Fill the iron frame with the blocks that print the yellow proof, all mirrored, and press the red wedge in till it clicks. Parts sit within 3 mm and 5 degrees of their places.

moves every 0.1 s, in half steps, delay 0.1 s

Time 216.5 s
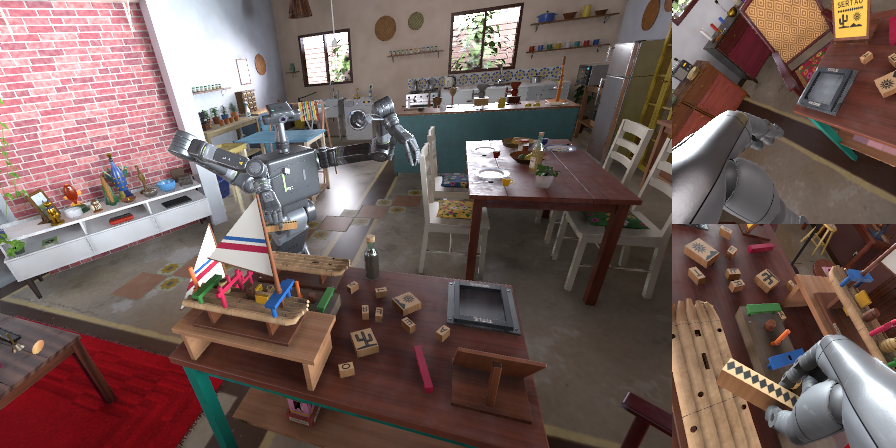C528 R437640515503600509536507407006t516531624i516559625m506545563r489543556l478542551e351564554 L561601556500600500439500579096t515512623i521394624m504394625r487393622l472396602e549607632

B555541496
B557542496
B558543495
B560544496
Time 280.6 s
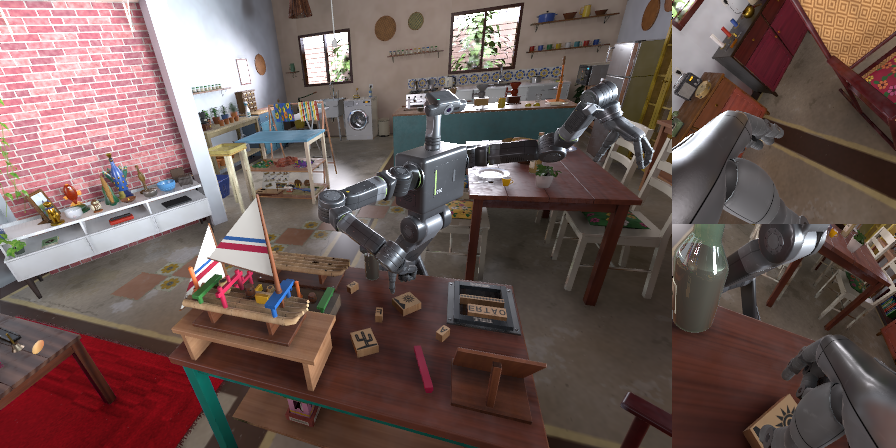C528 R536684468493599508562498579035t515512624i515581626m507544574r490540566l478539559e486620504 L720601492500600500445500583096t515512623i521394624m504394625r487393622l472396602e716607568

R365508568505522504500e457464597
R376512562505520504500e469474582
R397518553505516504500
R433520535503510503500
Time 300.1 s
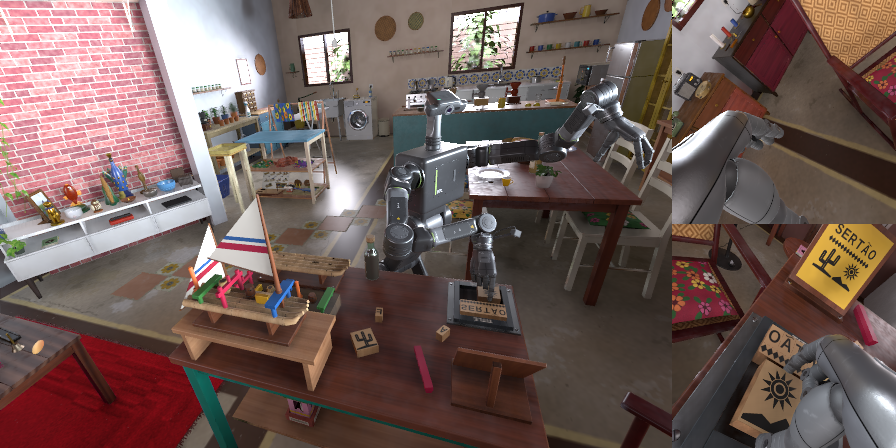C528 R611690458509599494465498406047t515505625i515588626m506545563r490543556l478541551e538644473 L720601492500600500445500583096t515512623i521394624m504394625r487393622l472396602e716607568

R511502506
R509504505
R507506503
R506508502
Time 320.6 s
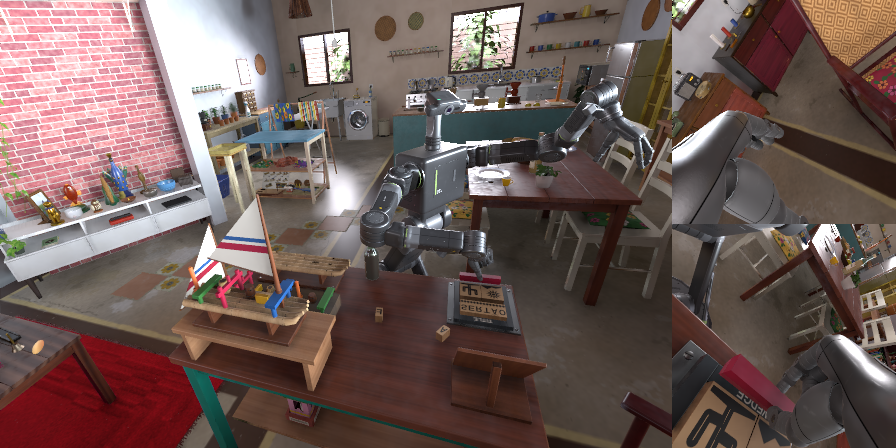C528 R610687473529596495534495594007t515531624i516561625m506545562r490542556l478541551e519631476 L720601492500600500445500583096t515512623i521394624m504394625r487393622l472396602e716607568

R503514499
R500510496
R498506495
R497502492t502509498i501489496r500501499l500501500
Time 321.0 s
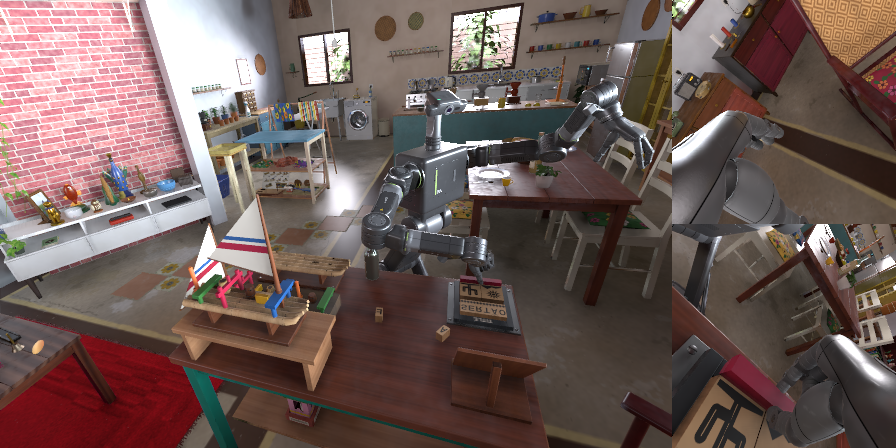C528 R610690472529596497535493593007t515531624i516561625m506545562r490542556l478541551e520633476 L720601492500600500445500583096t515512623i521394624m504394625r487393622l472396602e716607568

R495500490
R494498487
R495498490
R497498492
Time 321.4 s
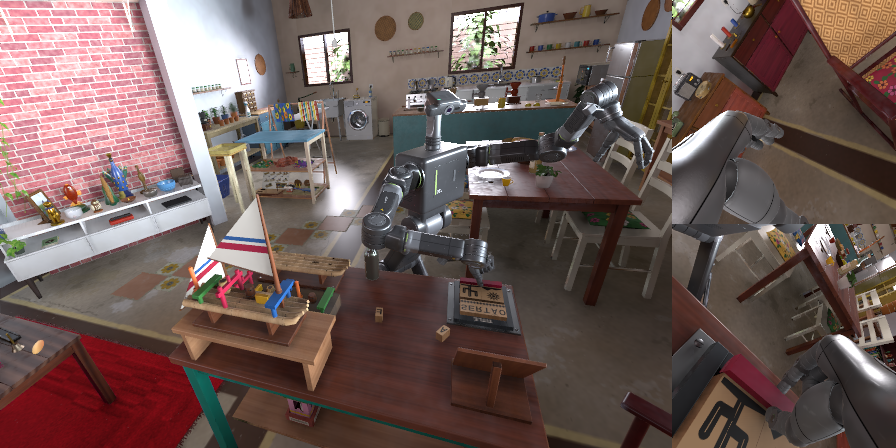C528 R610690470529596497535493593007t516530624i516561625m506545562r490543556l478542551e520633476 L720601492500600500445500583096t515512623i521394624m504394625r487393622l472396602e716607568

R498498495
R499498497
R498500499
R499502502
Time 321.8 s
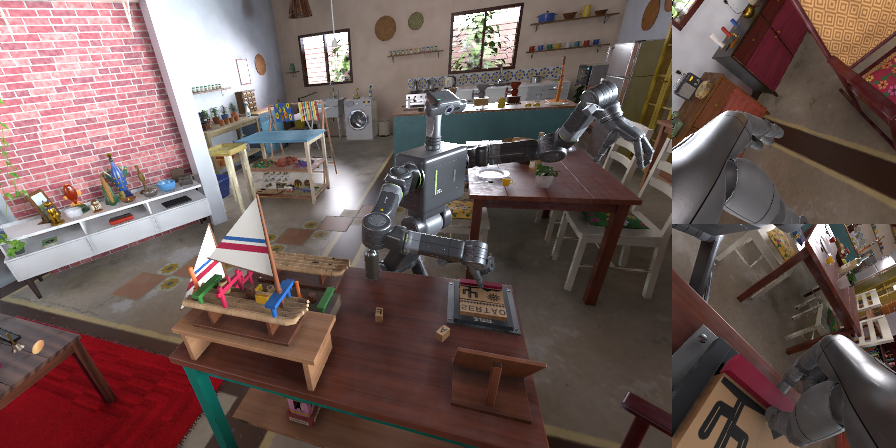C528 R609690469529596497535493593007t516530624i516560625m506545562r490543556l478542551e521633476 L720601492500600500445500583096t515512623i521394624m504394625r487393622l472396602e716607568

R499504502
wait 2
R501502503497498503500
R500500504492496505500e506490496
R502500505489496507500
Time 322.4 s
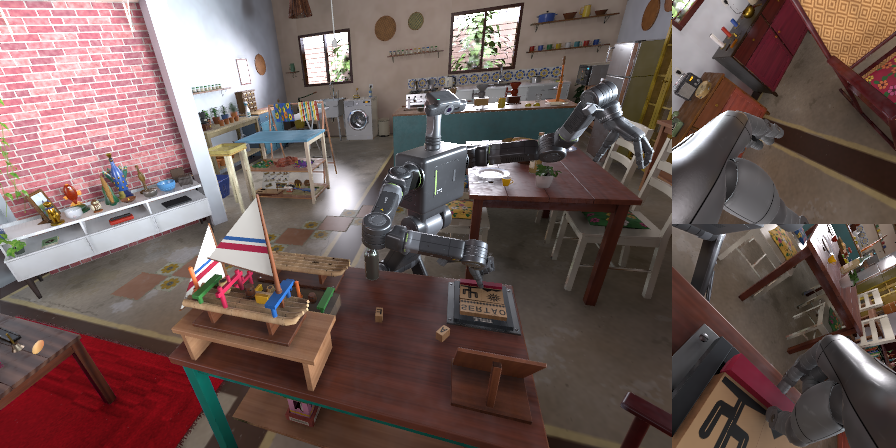C528 R609690469528596495534495594007t516531624i516561625m506545562r490543556l478542551e521633476 L720601492500600500445500583096t515512623i521394624m504394625r487393622l472396602e715607568

R502502505492496505500
R502500505494498504500t500510497
hold
hold
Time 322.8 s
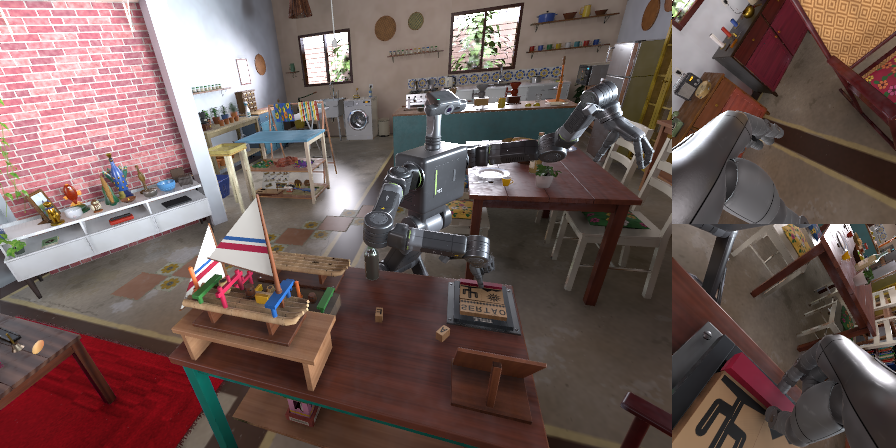C528 R609690469525596490533501594007t516531624i516561625m506545562r490543556l478542551e522632475 L720601492500600500445500583096t515512623i521394624m504394625r487393622l472396602e716607568

hold
Rt500505499i501495499
Rt500500501i500499500
Rt500499500i500501500
Rt500498500i500501500
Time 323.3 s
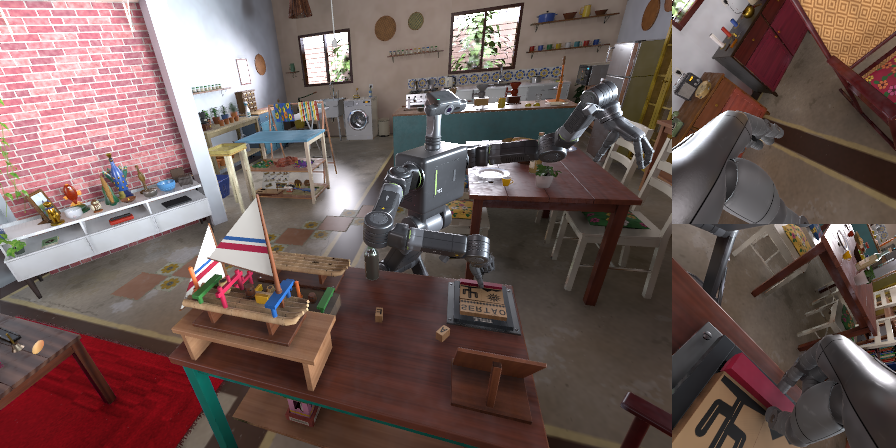C528 R609690469525596490533501594008t516530624i516562625m506545562r490543556l478542551e522632475 L720601492500600500445500583096t515512623i521394624m504394625r487393622l472396602e716607568

Rt500497499i500502499
Rt500497500i500502500
Rt500490500i500509500m500499504r500499504l501498502
Rt500483500i500515500m500499506l500499503
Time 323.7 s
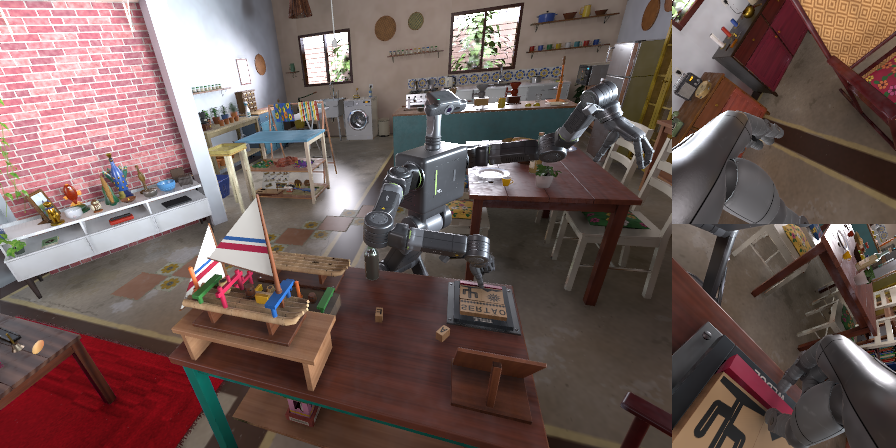C528 R609691469525596490533501594011t516528624i516564625m506545562r490543556l478542551e522632475 L720601492500600500445500583096t515512623i521394624m504394625r487393622l472396602e716607568

Rt500475499i500519500m500501507r500498507l501498505
Rt500471498i500519500m500500506l500499503
Rt499485500i499514501m500500506r500500504l501498504
Rt499497500m500499504r500500502
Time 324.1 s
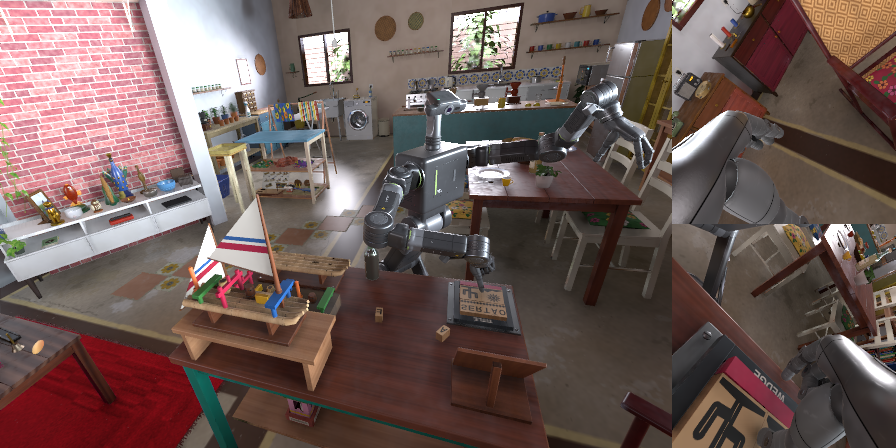C528 R609691469525596490533501595045t516504624i516583625m506545570r490541562l478540556e522632475 L720601492500600500445500583096t515512623i521394624m504394625r487393622l472396602e716607568

Rt500505501i500503500r500500502l501499503
Rt500504501m500500501
Rr500500502
hold
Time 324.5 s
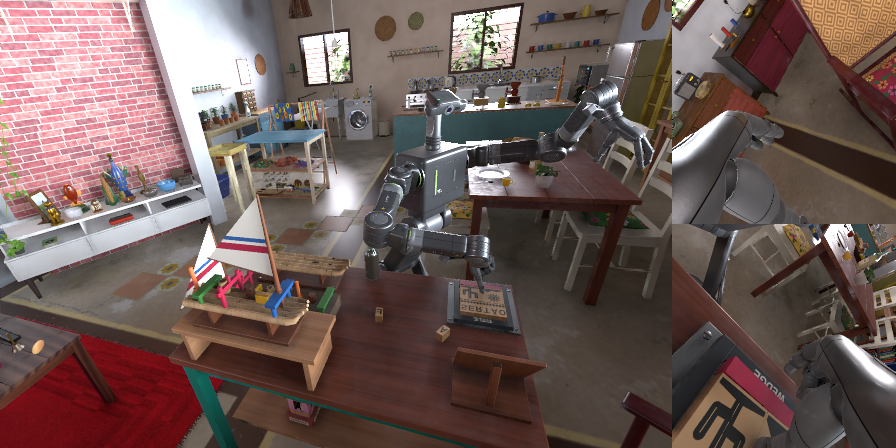C528 R609691469525596490533501595051t515501624i515591626m506544574r490541565l479538559e522632475 L720601492500600500445500583096t515512623i521394624m504394625r487393622l472396602e716607568

hold
R499496502
R499492502
R499486502
R499480504500506500500
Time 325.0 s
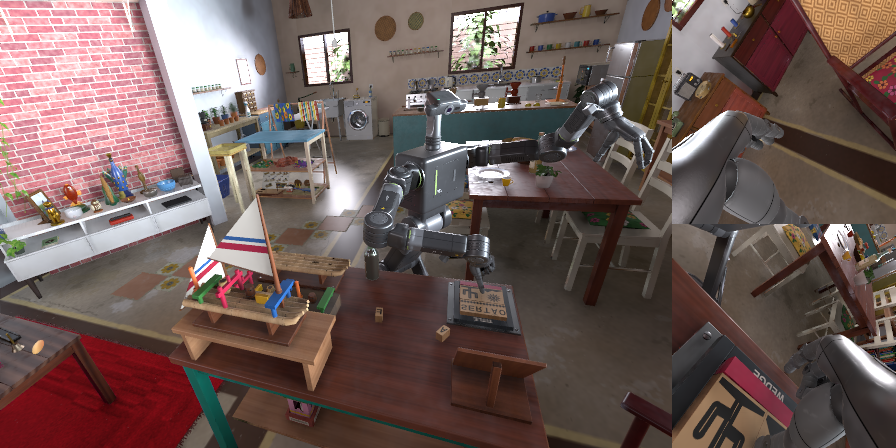C528 R609690469525596490533501594051t515502625i515591625m506544574r490541566l479538559e522632475 L720601492500600500445500583096t515512623i521394624m504394625r487393622l472396602e716607568

R500480504501518503500
R501484503504538506500
R503490503505558508500
R502494501509576510500e465482514
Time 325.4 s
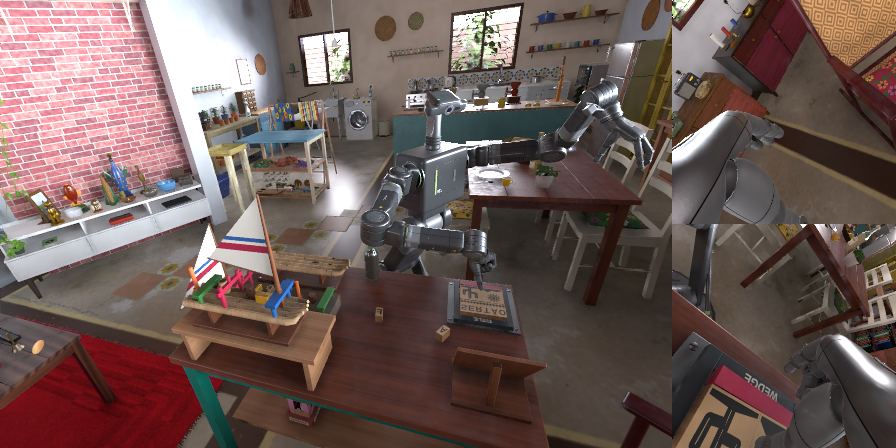C528 R609687469520597488548501588051t515502625i515591625m506544574r490541566l479538559e520630476 L720601492500600500445500583096t515512623i521394624m504394625r487393622l472396602e716607568

R501496503511590511500
R502498501514596509500
R502498501515596506500
R503498499516592504500
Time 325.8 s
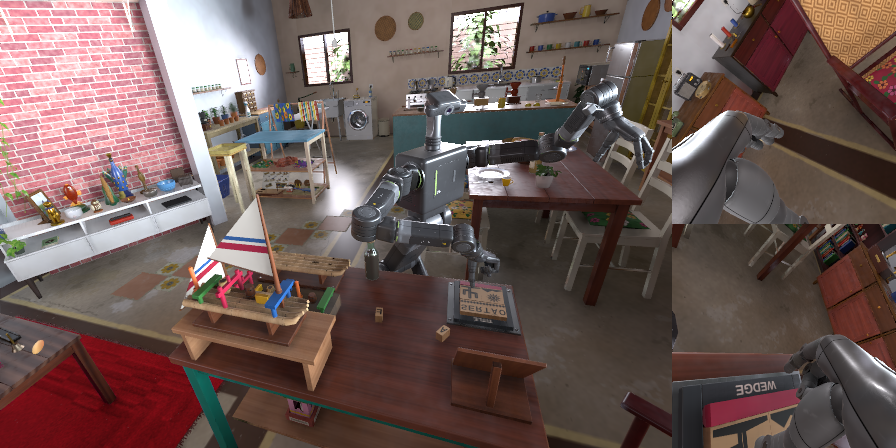C528 R609687469507599487586501552051t515502625i515591625m506544574r490541566l479538559e513627479 L720601492500600500445500583096t515512623i521394624m504394625r487393622l472396602e715607568

R502498501516590502500
R502496501515584499500
R500498500511570498500
R498498499509552499500
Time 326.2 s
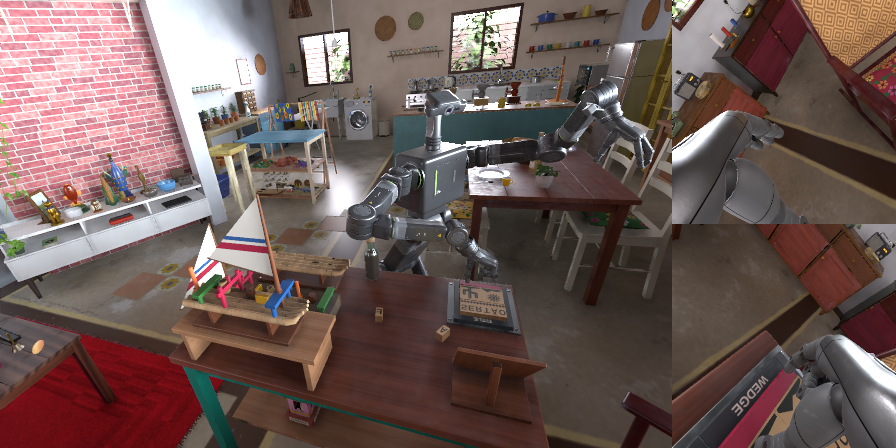C528 R609687468500600496600500494051t515502625i515591625m506544574r490541566l479538559e509626481 L720601492500600500445500583096t515512623i521394624m504394625r487393622l472396602e715607568

R499498502507534498500
R502496501503522499500
R501498503
hold
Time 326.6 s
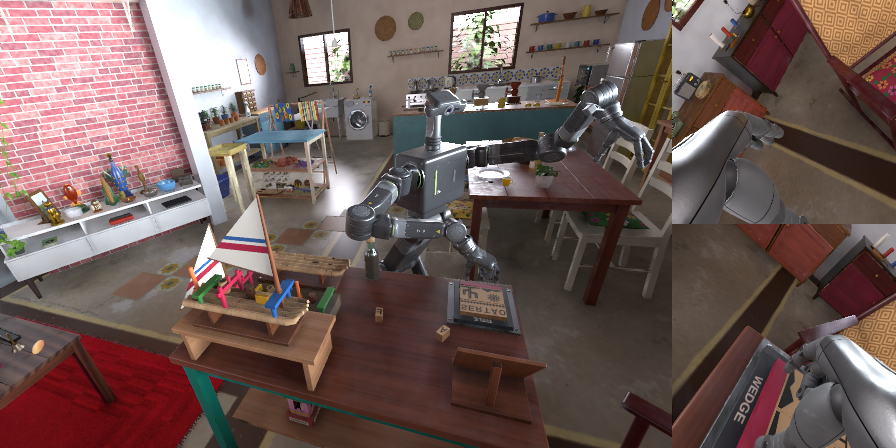C528 R609687468501600500594499466051t515502625i515591625m506544574r490541566l479538559e508627482 L720601492500600500445500583096t515512623i521394624m504394625r487393622l472396602e715607568

hold
R499498502
hold
R499502502
R499506502
R499510502499500502500e503496497
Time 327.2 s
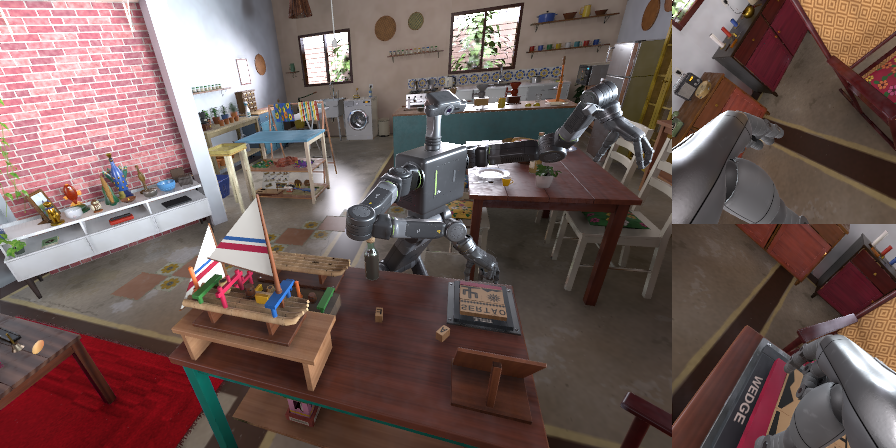C528 R609687468500600500594500466051t515502625i515591625m506544574r490541566l479538559e508627482 L720601492500600500445500583096t515512623i521394624m504394625r487393622l472396602e715607568

R499510502
R499508502
R499508502
R499508502
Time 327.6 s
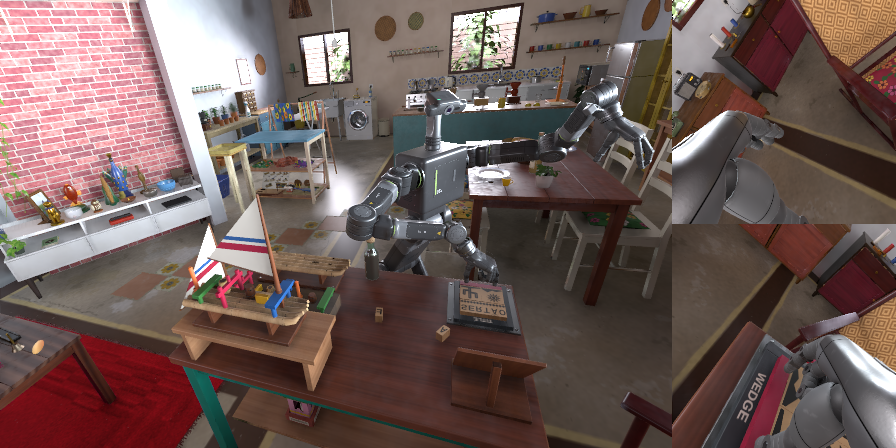C528 R609690468500600500594500466051t515502625i515591625m506544574r490541566l479538559e509627481 L720601492500600500445500583096t515512623i521394624m504394625r487393622l472396602e715607568

R499510502
R499510502
R501510503
R499514504t500501500
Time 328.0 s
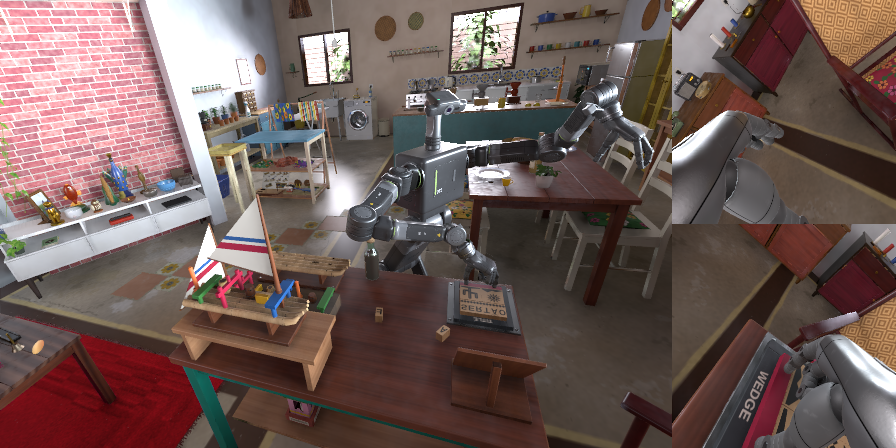C528 R609691468500600500594500466051t515501625i515591625m506544574r490541566l479538559e509628481 L720601493500600500445500583096t515512623i521394624m504394625r487393622l472396602e715607568

R499518504502500501500
R499524504i500501500
R499526504t501502500
R497532503t501504500i500502500
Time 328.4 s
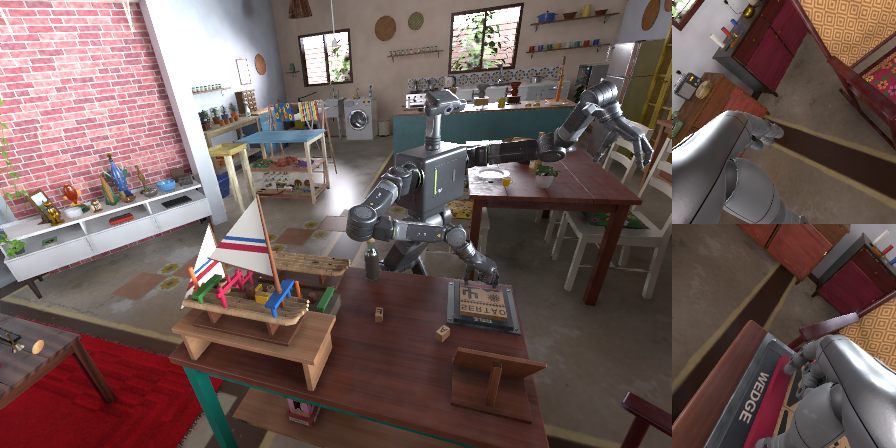C528 R609692468501600500594499466052t514500624i514589625m506544574r490541566l479538559e509628481 L720601493500600500445500583096t515512623i521394624m504394625r487393622l472396602e715607568

R497536503t502504500i501503500
R495540502t502505500i501504500
R501500498500500500500t503506501
Rt503507501i502505500
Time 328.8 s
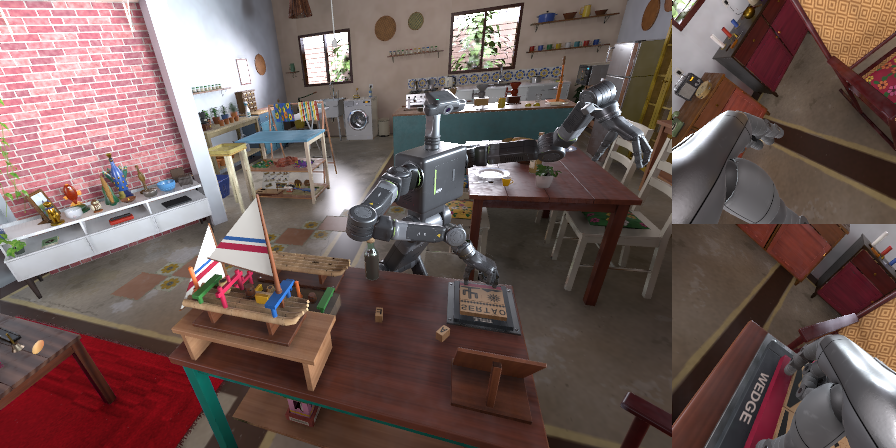C528 R609692468501600499594499466052t513500624i514590625m506544574r490541566l479538559e510628481 L719601493500600500445500584096t515512623i521394624m504394625r487393622l472396602e715607568

Rt503505501
Rt500499500i500499500
hold
hold
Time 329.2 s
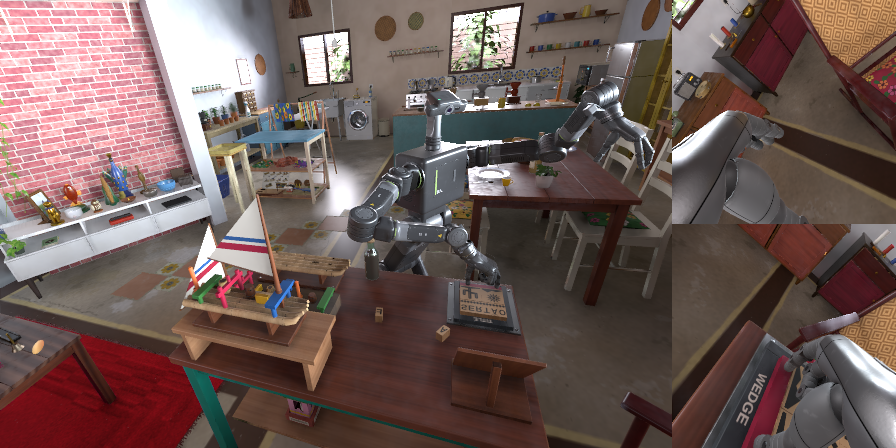C528 R610692467500600500594500466051t516502624i515593625m506544574r490541566l479538559e510628481 L720601492500600500445500583096t515512623i521394624m504394625r487393622l472396602e715607568

R499490504t499495500i500504500
R497476501t499489500i500510500
R497446501t499484498i500513498
R491422501500504500500t500490498
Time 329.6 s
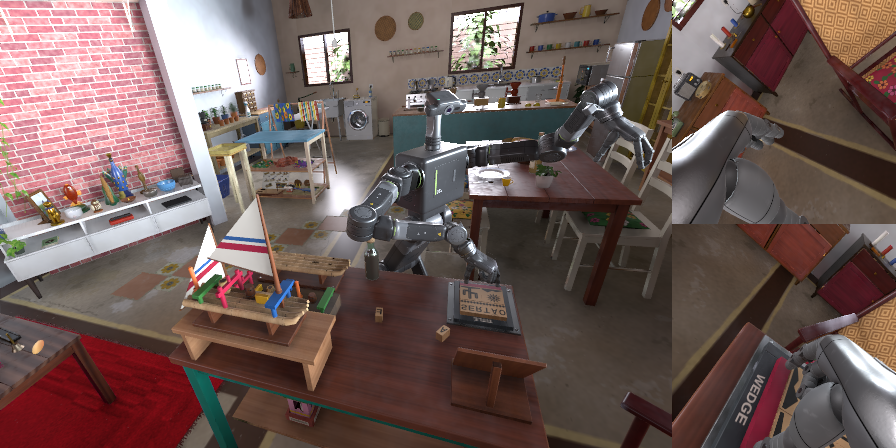C528 R610689467501600500594499466062t515495625i515600625m506544574r490541566l479538559e509628481 L720601492500600500445500583096t515512623i521394624m504394625r487393622l472396602e715607568

R468404501500516500500
R440398501500528500500
R408408499500544500500i500504499
R386426497502554501500
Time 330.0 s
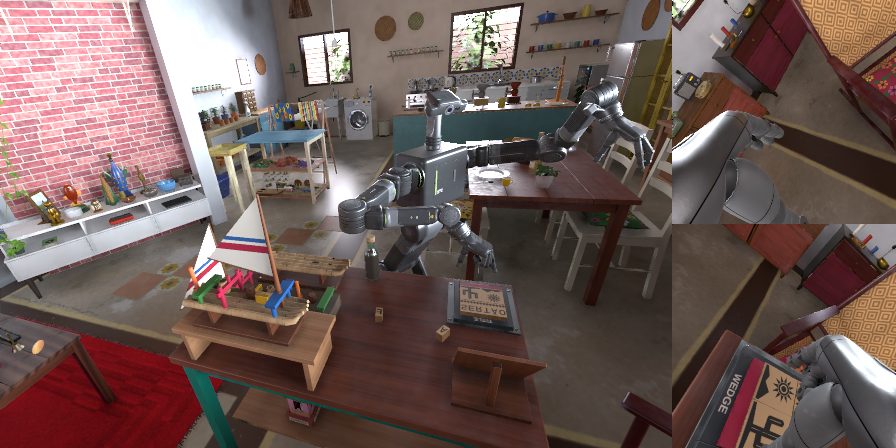C528 R602671467501600499589499454070t515488623i515602625m506544574r490541566l479538559e503622485 L720601492500600500445500583096t515512623i521394624m504394625r487393622l472396602e715607568

R367446494502562501500
R364460493502564501500
R372476494501562503500
R391486495499552502500e449502583
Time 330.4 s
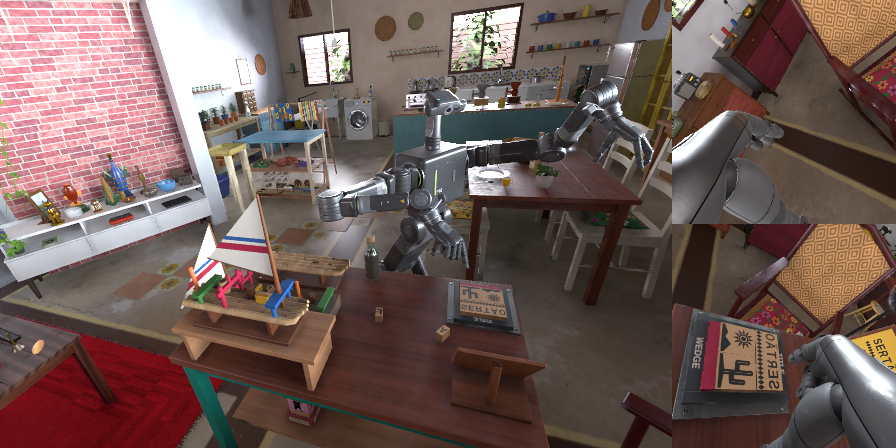C528 R576661466501600500562499422072t515488623i515606624m506544574r490541566l479538559e486619503 L720601492500600500445500583096t515512623i521394624m504394625r487393622l472396602e715607568

R424496497499536502500
R458502499500522500500
R483504500
hold
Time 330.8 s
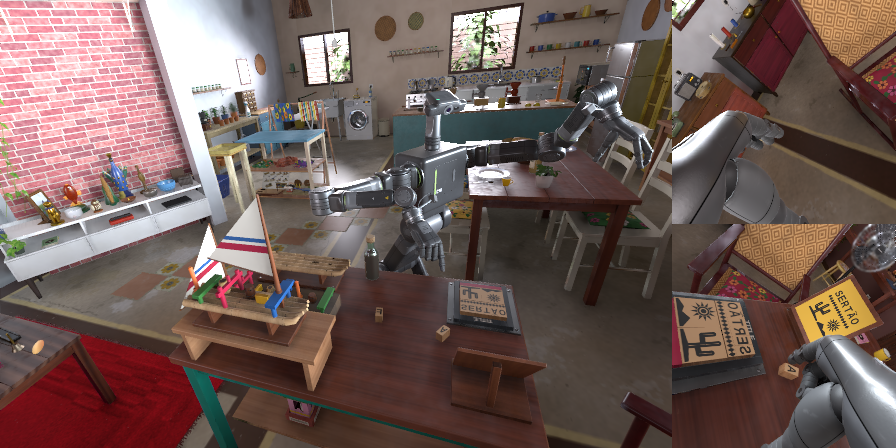C528 R562660465501600499542499409072t515488623i515606624m506544574r490541566l479538559e478619517 L720601493500600500445500583096t515512623i521394624m504394625r487393622l472396602e715607568

hold
hold
hold
hold
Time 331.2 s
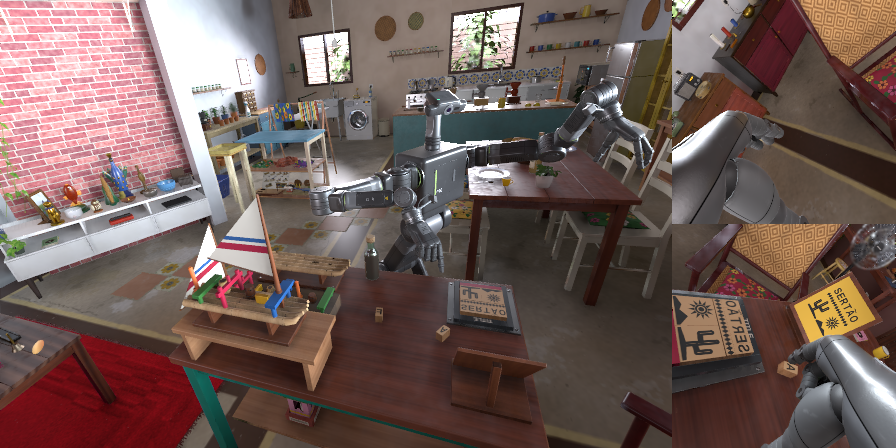C528 R562661465501600500542499409072t515488623i515606624m506544574r490541566l479538559e478619518 L720601492500600500445500583096t515512623i521394624m504394625r487393622l472396602e715607568

hold
hold
hold
hold
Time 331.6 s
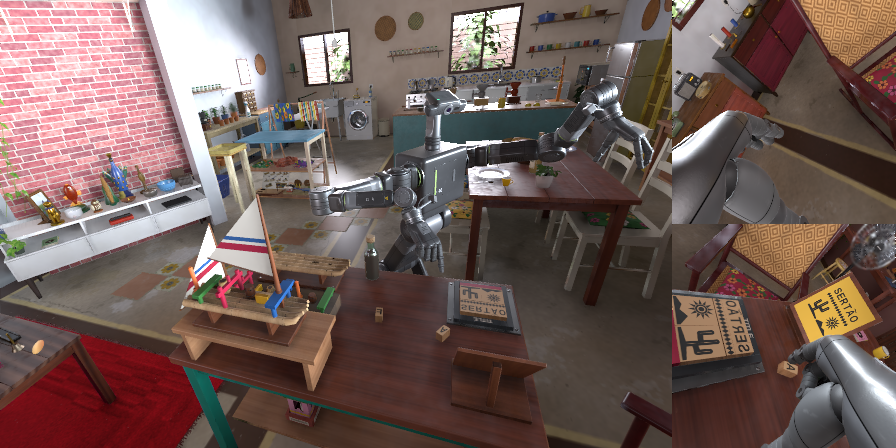C528 R562661465501600500542499409072t515488623i515606624m506544574r490541566l479538559e478619517 L720601492500600500445500583096t515512623i521394624m504394625r487393622l472396602e715607568

hold
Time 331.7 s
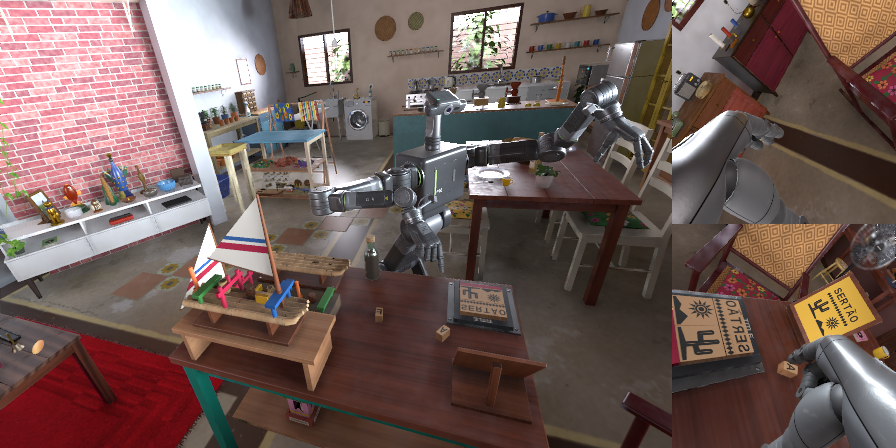C528 R562661465501600500542499409072t515488623i515606624m506544574r490541566l479538559e478619517 L720601492500600500445500583096t515512623i521394624m504394625r487393622l472396602e715607568

hold
hold
hold
hold
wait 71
done
